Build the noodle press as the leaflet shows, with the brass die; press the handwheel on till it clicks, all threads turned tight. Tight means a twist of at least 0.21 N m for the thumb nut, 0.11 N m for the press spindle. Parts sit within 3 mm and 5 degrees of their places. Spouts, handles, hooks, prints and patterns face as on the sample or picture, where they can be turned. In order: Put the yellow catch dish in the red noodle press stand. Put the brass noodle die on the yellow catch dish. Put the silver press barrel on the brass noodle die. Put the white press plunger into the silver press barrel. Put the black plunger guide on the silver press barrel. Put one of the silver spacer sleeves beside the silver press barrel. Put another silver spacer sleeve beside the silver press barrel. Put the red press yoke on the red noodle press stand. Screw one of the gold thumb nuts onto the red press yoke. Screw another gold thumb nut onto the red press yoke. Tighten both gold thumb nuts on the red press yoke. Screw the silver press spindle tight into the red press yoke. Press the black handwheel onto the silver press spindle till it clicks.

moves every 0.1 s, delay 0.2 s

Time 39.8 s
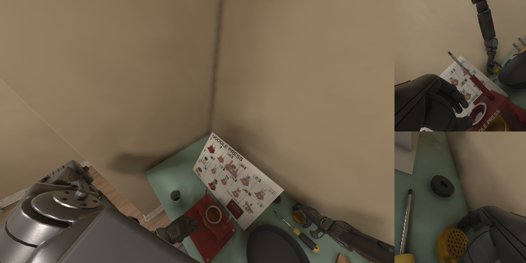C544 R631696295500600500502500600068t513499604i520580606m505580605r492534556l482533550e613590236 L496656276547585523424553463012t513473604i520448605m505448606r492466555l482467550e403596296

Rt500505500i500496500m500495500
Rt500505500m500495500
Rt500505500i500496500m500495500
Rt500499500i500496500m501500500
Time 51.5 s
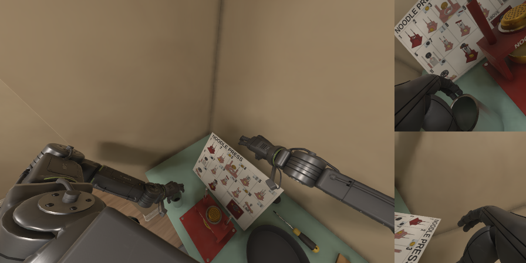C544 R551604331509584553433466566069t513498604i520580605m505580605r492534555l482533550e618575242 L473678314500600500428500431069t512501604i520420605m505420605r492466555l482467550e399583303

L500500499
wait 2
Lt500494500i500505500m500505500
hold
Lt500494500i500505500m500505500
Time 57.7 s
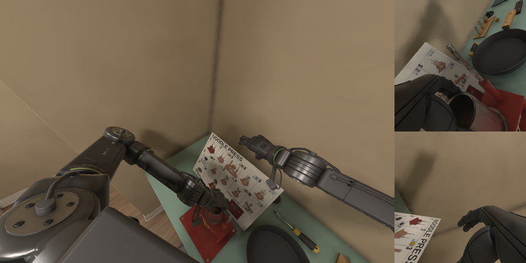C544 R551604331509584553433466566069t513498604i520580605m505580605r492534555l482533550e618574241 L518651293499600499401499485051t513492604i520429605m505429605r492465547l482465543e431586323

Lt499500500i501500500m499500500r500501500l500501501
Lt500501500i501499500m500499500
Lt500501500i500498500m500498500
Lt500501500i500498500m500498500
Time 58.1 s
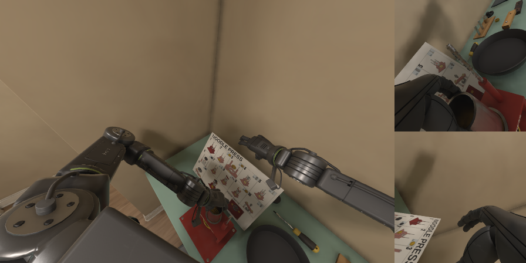C544 R551604331509584553433466566069t513498604i520580605m505580605r492534555l482533550e618574242 L518651293499600499401499486054t513494604i520427605m505428605r492465547l482466543e431586323

Lt500502500i500497500m500497500
Lt500508500i500492500m500492500r500500503l501501502
Li500494500m500494500r500501503l501501503
Lt500504500i500497500r500501506
hold
Ll500500503
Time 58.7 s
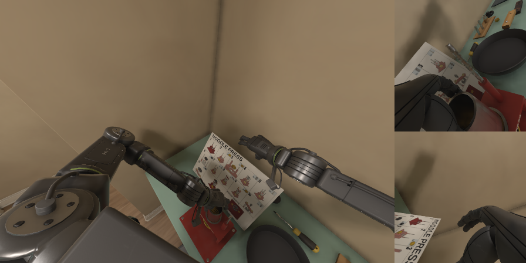C544 R551604331509584553433466566069t513498604i520580605m505580605r492534555l482533550e618574242 L518651293499600499401499485069t513501605i520420606m505420605r492466549l482467545e431586323

Lr500500502
L500496499
L500490499r500500501l500500501
L501478500501500500500r500499501l500500501
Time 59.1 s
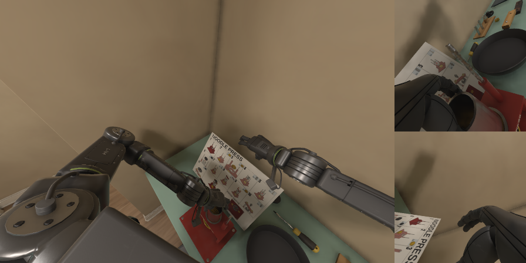C544 R551604331509584553433466566069t513498604i520580605m505580605r492534555l482533550e618574242 L518651293499600499401499485069t513502605i520420606m505420605r492467554l482467548e431586323

L502464501503502500500e503479510
L509457508507504499500e510473513
L520457520513507499500
L529464532517508497500
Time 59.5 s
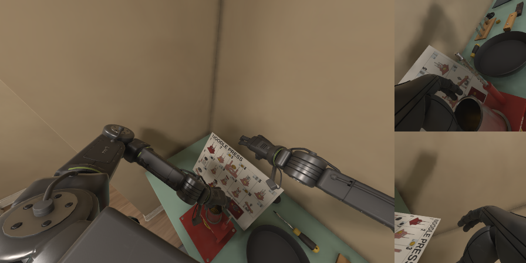C544 R551604331509584553433466566069t513498604i520580605m505580605r492534555l482533550e618574242 L519645293499600500401499486069t513502605i520420606m505420605r492466555l482467550e431583324

L532473542520508494500
L523486548520504491500
L507500550518498488500
L489514548514491485500
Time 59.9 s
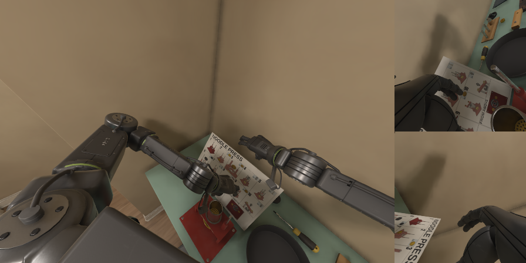C544 R551604331509584553433466566069t513498604i520580605m505580605r492534555l482533550e617574242 L527633302503599516400504494069t513502605i520420606m505420605r492466555l482467550e437575329

L474526543510486484500e456526476
L463536537507483485500e452529470
L456542533505482486500e454528466
L453546529503482488500e458526465
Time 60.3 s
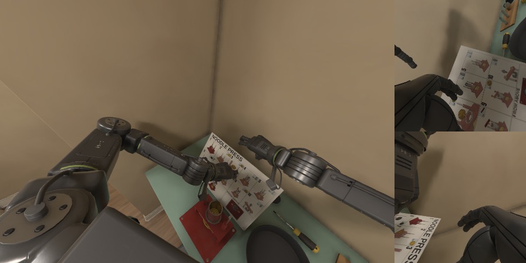C544 R551604331509584553433466566069t513498604i520580605m505580605r492534555l482533550e617574241 L527635319515593533402520490069t513502605i520420606m505420605r492466555l482467550e429578325

L451548526502483489500e464523466
L452547523502485491500e471519469
L454545521501486492500
L461538517501489494500
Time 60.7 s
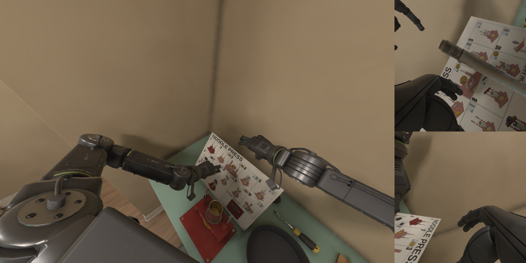C544 R551604331509584553433466566069t513498604i520580605m505580605r492534555l482533550e618574242 L514649330521589540410534472069t513502605i520420606m505420605r492466555l482467550e415587315

L471528512501492496500
L482517507
L491509503
hold
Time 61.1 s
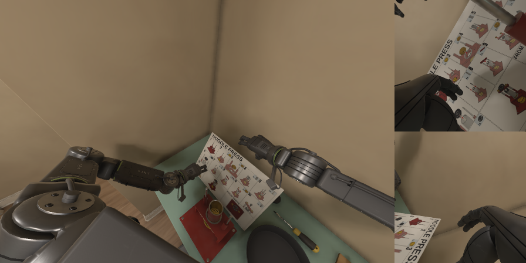C544 R551604331509584553433466566069t513498604i520580605m505580605r492534555l482533550e618574242 L501662337523587544418541460069t513502605i520420606m505420605r492466555l482467550e409592307

hold
hold
hold
Re498510498
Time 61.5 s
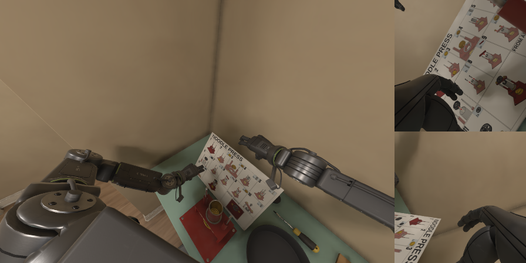C544 R551604331509584553433466566069t513498604i520580605m505580605r492534555l482533550e618574242 L499664338522587545419542459069t513502605i520420606m505420605r492466555l482467550e408592305

Re493526496
Re486542493
Re480552492
Re473556492
Re467558492
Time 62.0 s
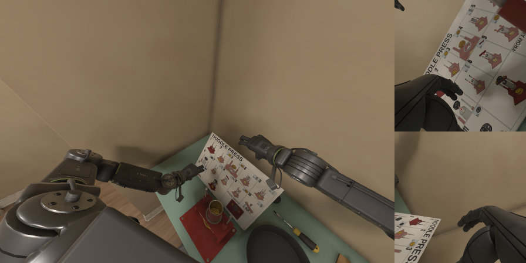C544 R551604331509585553433466566069t513498604i520580605m505580605r492534555l482533550e616581241 L499664338522587545419542459069t513502605i520420606m505420605r492466555l482467550e408592305

Re460559493
Re452558495
Re443556498
Re435552500
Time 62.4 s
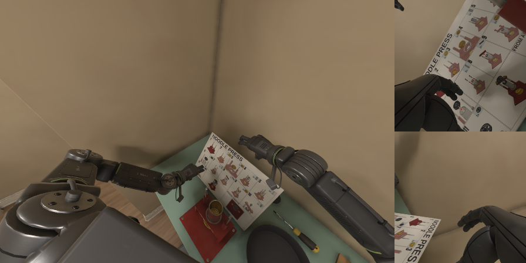C544 R551604331508585553433466566069t513498604i520580605m505580605r492534555l482533550e607599238 L499664338522587545419542459069t513502605i520420606m505420605r492466555l482467550e408592305

Re428547503
Re441533503
hold
hold
